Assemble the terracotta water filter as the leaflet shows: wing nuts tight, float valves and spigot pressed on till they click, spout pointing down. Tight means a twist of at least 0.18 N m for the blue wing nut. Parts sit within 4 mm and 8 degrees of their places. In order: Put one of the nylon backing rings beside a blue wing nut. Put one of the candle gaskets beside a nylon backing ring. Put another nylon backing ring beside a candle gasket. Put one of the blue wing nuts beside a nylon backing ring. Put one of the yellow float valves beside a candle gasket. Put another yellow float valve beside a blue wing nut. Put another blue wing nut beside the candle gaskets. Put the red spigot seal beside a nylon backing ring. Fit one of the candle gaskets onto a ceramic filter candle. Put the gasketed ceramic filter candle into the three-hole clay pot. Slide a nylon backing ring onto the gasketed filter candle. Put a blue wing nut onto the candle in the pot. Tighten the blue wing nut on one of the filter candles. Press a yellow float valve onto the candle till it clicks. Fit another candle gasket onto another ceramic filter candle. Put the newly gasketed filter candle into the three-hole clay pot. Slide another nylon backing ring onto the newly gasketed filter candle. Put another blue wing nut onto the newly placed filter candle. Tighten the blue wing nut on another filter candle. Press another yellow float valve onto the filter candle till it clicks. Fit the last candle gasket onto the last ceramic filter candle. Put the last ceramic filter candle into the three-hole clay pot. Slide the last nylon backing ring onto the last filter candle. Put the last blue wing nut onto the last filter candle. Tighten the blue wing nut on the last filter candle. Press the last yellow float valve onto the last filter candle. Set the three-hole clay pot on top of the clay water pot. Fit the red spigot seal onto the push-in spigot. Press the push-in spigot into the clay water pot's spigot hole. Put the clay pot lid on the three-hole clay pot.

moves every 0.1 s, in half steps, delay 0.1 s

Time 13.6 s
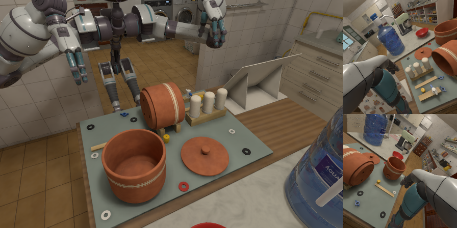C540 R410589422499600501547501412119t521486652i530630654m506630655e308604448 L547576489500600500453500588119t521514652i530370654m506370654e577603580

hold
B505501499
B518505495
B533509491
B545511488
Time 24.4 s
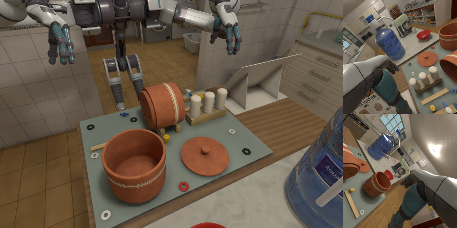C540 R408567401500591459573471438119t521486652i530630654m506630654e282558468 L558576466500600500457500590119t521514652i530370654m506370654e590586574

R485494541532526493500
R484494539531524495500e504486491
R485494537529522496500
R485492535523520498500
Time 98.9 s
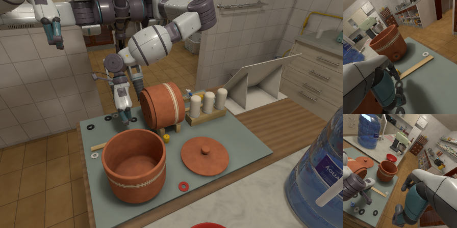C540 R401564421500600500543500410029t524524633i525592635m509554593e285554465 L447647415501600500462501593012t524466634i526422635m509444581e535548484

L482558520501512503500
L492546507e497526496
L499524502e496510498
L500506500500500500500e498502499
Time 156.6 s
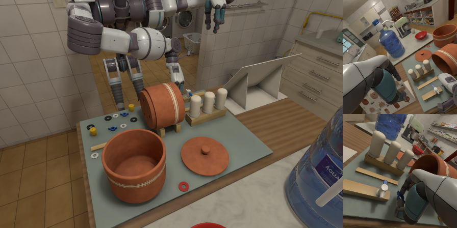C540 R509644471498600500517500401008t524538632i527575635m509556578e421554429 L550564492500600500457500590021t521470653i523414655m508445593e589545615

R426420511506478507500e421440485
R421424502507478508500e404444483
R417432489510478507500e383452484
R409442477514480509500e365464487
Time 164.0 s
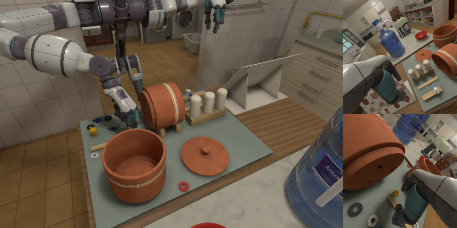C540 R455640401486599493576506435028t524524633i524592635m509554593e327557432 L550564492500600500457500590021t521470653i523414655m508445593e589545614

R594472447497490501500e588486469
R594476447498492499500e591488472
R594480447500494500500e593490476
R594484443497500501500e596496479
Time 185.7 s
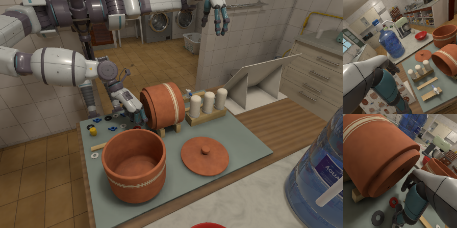C540 R460649415501600500573500432028t524525634i525591636m509554592e329567410 L549565491499600499456501590114t521512653i530378656m506376655e528558619

R485498522503536495500 L478554425488484516500t500489500i500504498m500510500
R483496521502538492500e508512502 L477560418485482517500t500491500i500505499m500511500
R484496524502540492500e513510502 L478560416485482517500t500492499i500507499m500511500
R486498524503540495500 L477560418485482517500t500491500i500509500m500511500
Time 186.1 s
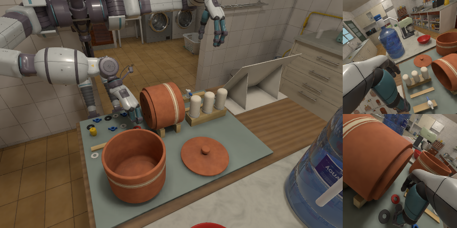C540 R457648419506600501555498416028t524524634i525592636m509554592e329570410 L544575476489599491447502585091t522498654i530385655m506389655e530557614

R487498527503540495500 L475560417483482516500t500491500i500510500m500505500
R488496525503540495500 L475560417482482518500t500501500i500501500m499500500
R488496525503540495500e529516505 L475560417482482518500t500496500i500503500m500502500
R491498524503540495500e533514505 L478560416483482516500t500501500m500502500
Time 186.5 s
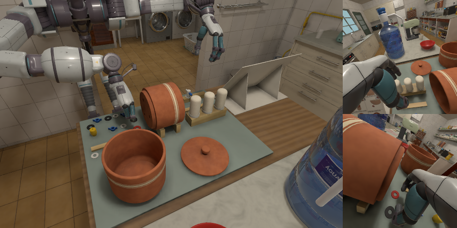C540 R454647424512599501529498404028t524524634i525592636m509554592e332574411 L539587459479595479437503577073t522489654i530395655m506398655e533556605

R492498525502540496500e537516506 L475562417485482517500t500497500i500505500e510496447
R497498525502540496500e540522508 L473562416485482517500t500497500i500505500
R499498521502538496500e542520509 L476558420483482516500
R502508519504536497500 L481562433487484514500t500496500
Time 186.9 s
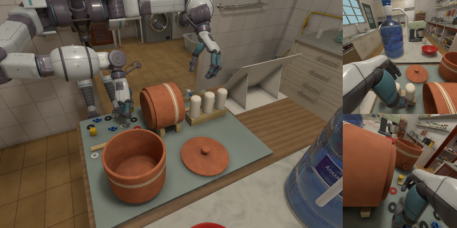C540 R453646428516599499500499400028t524524634i525592636m509554592e339578412 L533599442470589466427501569069t522488654i530398655m506399655e535555594

R504516515503530499500 L486558449489486510500t500496500i500503500m500502500
R506528512502518501500 L492548470493492506500t500490499i500508499m500504499
R503534504 L496540489t500499500i500499500m500500499
R501524503 L499522497i500497500m500499500
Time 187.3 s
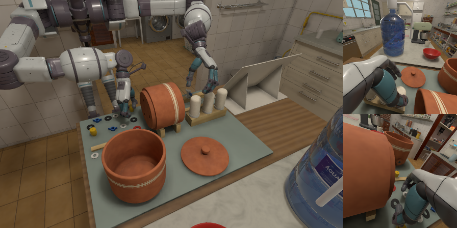C540 R453649431517598497480501402028t524524634i525592636m509554592e345584414 L530610430467584458421500562061t522483654i530403655m506401655e536558585

R499508502
hold
hold
hold
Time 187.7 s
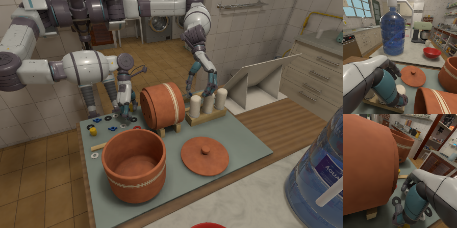C540 R453652432517599497480500402028t524524634i525592636m509554592e346586414 L530613430467584457421500562063t521484654i530400655m506400655e536559585

R501506498
R501510498
R501512498e502500501
R501508498
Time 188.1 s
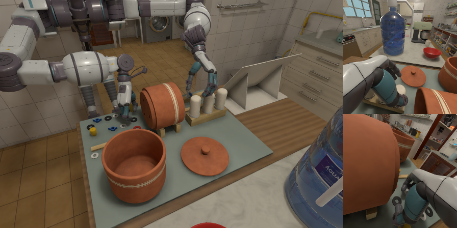C540 R453654431517599497480501402028t524524634i525592636m509554592e346586414 L530613430467584457421500562063t521484654i530400655m506400655e536559585

R501508498
R500512500
R501512498
R501510498
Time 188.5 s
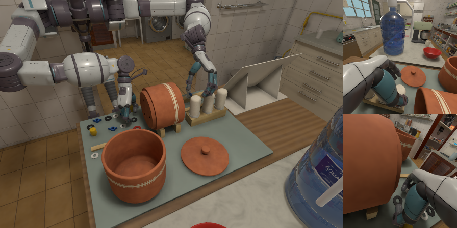C540 R454656431517599497480501402028t524524634i525592636m509554592e346587415 L530613430467584457421500562063t521484654i530400655m506400655e536559585

R500510500
R499510502
R499510502
R500510500
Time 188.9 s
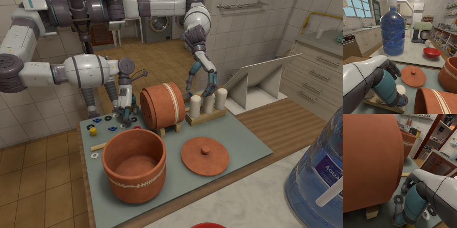C540 R454658431517599497480500402028t524524634i525592636m509554592e346588415 L530613430467584457421500562063t521484654i530400655m506400655e536559585

R500510500
R500510500
R500508500
R500506500
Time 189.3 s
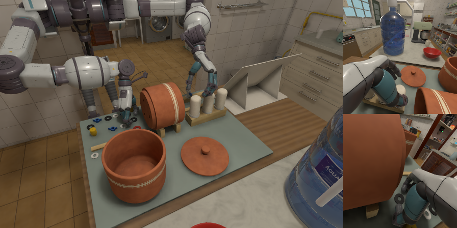C540 R454660431517599497480501402028t524524634i525592636m509554592e346589415 L530613430467584457421500562063t521484654i530400655m506400655e536559585

R501504498
R501504498
R500504500
R500504500
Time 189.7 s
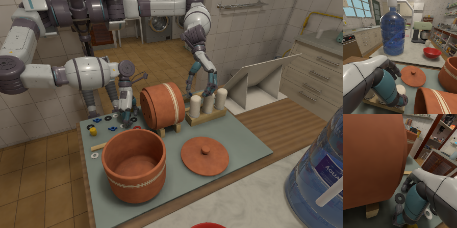C540 R454661431517599497480501402028t524524634i525592636m509554592e346590415 L530613430467584457421500562063t521484654i530400655m506400655e536559585

R500504500e503496499
R500506500e503496499
R500500500i499501500e499504502
hold
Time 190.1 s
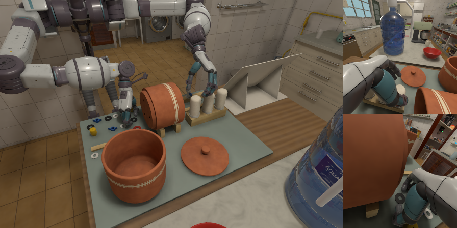C540 R454661431517598497480500402028t524525633i525592635m509554592e346589415 L530613430467584457421500562063t521484654i530400655m506400655e536559585

hold
hold
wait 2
Rt500503500i501497500
Rt500506500i501495500
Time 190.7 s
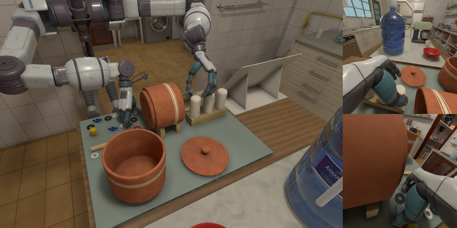C540 R454661431517599497480500402028t524524634i524592635m509554592e346590415 L530613430467584457421500562063t521484654i530400655m506400655e536559585

hold
Ri500495500
Ri500495500
Rt499501500i500495500
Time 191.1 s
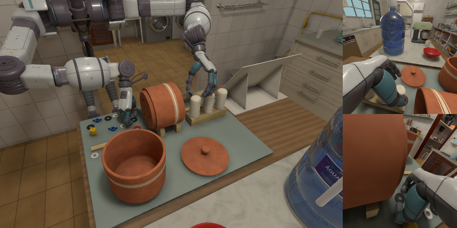C540 R454661431517599497480500402020t524530634i525586635m509554592e346590415 L530613430467584457421500562063t521484654i530400655m506400655e536559585

Rt500502500i501495500
Rt500503500i501495500
Rt500504500i501495500
Rt500500499i500499499
